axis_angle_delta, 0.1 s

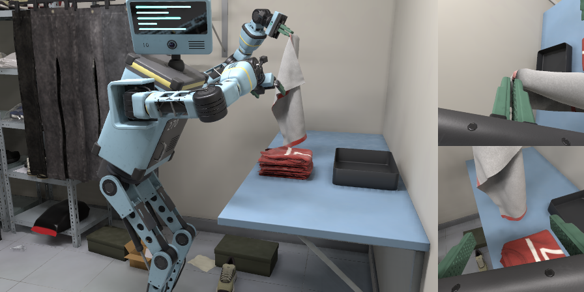R 489 95 1157, 27 79 -55, 96 -22 16, 108. L 530 324 1403, 74 -54 -40, -43 7 -90, 5. Base. Camera 785 -1577 1361, -29 93 -25, 96 30 0

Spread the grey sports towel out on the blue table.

right position: 0.0 0.0 0.8; rotation: 0.68 0.21 0.71 1.4
left position: -0.3 -0.1 0.3; rotation: -0.03 -0.17 -0.99 6.6; gripper: 0.0
base: 0.0 0.0 0.0
